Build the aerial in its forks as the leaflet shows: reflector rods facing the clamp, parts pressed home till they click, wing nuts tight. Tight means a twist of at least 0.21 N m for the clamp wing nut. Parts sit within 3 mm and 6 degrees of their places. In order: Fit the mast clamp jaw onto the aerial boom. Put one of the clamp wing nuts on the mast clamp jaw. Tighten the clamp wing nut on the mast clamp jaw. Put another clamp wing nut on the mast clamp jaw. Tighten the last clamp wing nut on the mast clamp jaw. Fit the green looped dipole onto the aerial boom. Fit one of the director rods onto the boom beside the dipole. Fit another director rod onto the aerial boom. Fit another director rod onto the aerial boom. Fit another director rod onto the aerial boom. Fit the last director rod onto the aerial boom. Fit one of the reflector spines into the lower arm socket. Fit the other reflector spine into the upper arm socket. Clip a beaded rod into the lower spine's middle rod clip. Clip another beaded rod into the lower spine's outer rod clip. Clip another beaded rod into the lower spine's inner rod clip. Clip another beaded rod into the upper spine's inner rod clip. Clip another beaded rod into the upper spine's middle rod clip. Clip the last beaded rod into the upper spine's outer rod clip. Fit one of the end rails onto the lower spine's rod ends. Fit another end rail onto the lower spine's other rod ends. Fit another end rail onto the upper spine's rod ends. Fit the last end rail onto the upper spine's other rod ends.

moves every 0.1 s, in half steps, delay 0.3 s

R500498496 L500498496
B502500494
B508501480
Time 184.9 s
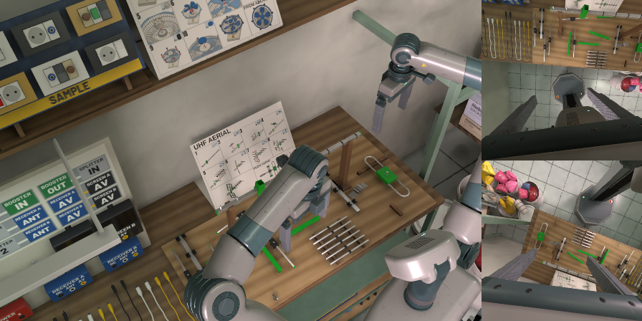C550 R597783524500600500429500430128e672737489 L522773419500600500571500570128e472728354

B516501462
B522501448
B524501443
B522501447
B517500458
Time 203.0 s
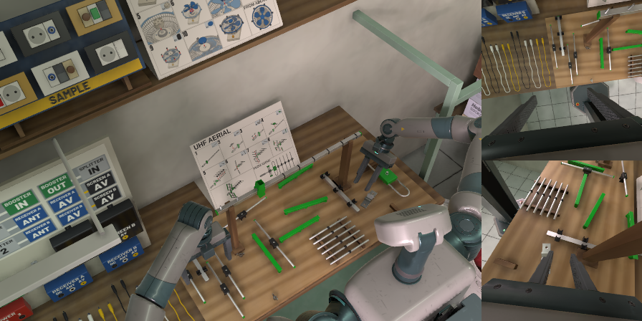C550 R593898544463587467433500574043e677801519 L454824421500600499585500553128e424773343

hold
R508498489500496500500
R517498480500490500500
R529498465500482500500
R536498457500476500500
R535500458500478500500
R528500466500482500500
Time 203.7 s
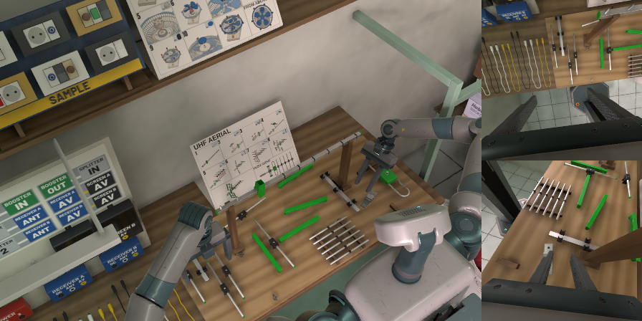C550 R594898542464587465431500572043e678801519 L454824421500600499585500553128e424773343

R516498478
R508498489
hold
hold
hold
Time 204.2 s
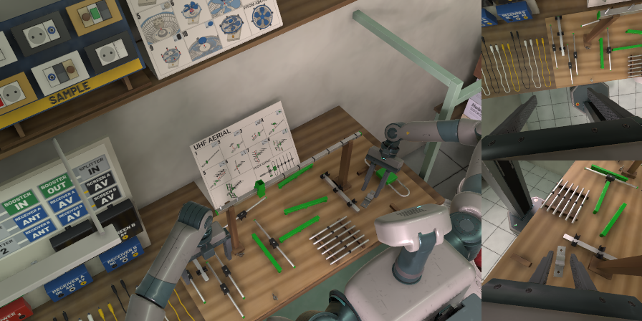C550 R600898535468587461422500563043e682801516 L454824421500600499585500553128e424773343

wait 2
R500510500
R500522500
R500538500e479512511
R500546500
R501542497
R501534497
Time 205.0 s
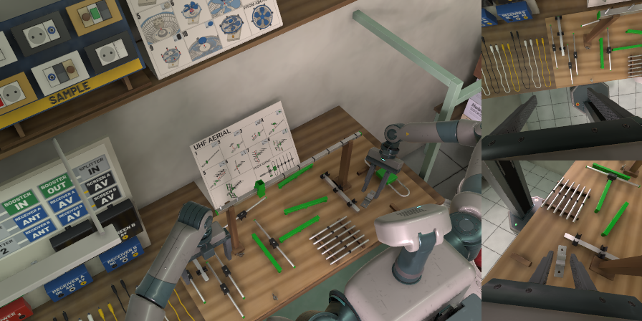C550 R600901535469586461422500563043e681802517 L454824421500600499585500553128e424773343

R501518497
hold
hold
R500498500502500499460
R500498500502500499460
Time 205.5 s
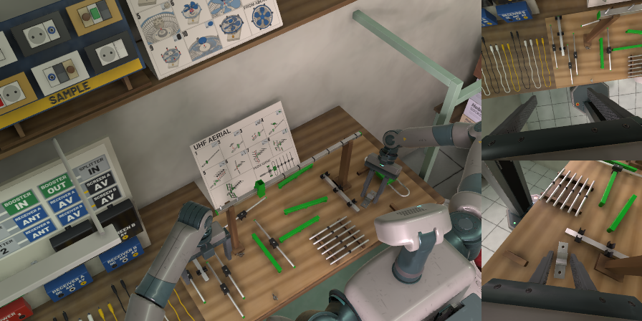C550 R600908535468586461422500563043e679804518 L454824421500600499585500553128e424773343

R500498500500500500460
R501498497
hold
hold
hold
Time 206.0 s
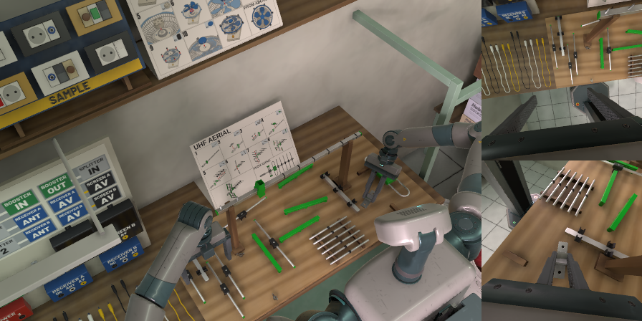C550 R600908536469587461422500563025e679804518 L454824421500600499585500553128e424773343

hold
R501486497
R498472496
R493448490500502500500
R484430477
R464418460500504500500 L501498497
R442414442500504500500e501462502
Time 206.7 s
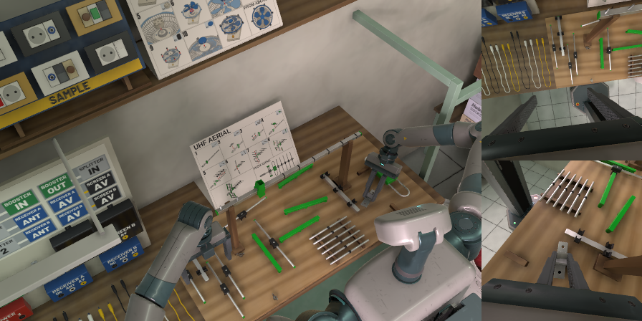C550 R600906535469587461422500563025e679804518 L454824421500600499585500553128e424773343

R422416434500506500500e485462510
R407418433498508501500e468462516
R399418434498508501500
R395420439498508501500
R392420443498508501500
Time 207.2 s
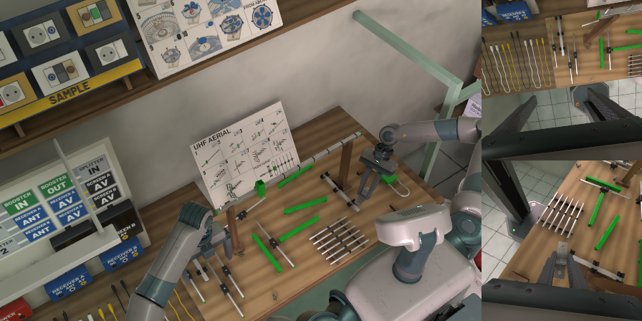C550 R589889526468587463424500565025e682797517 L454824421500600499585500553128e424773343

R391422445498508501500
R390422446499508503500e418456528
R388424447499508503500
R388424447501508502500
R387426450500510500500
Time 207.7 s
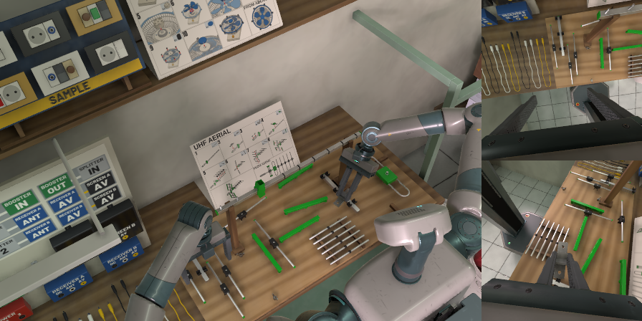C550 R566873514466587464428500570025e671789522 L454824421500600499585500553128e424773343

R385426451498510501500
R383428454499510503500e389450511
R383430454499508503500e386450506
R383430456499508503500e386448500
R382430457499508503500
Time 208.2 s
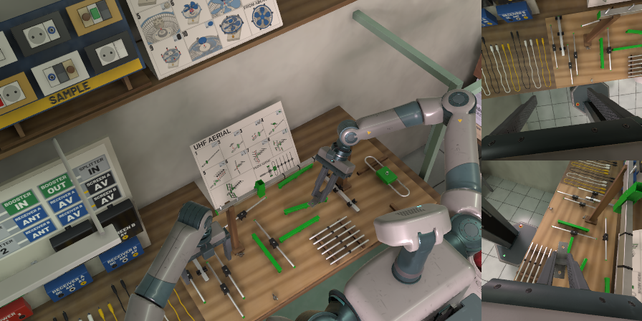C550 R542857504463587466433501575025e651779527 L454824421500600499585500553128e424773343

R383430459501508502500
R381430460501508502500
R381430460501510502500
R380434462499510503500e384460471
R377438466501510502500
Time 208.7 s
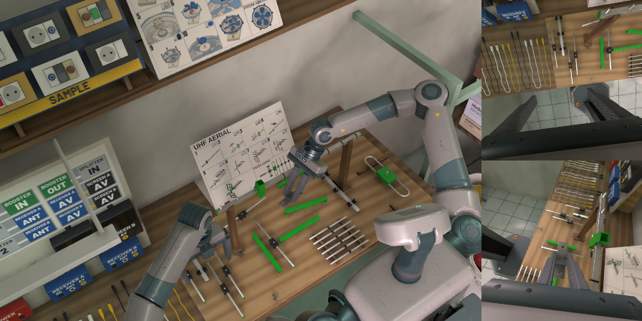C550 R513841494461586469438500579025e623766526 L454824421500600499585500553128e424773343

R373450470501508502500
R371464476500508500500
R372488486500508500500
R380506498501508502500
R405516503501506502500
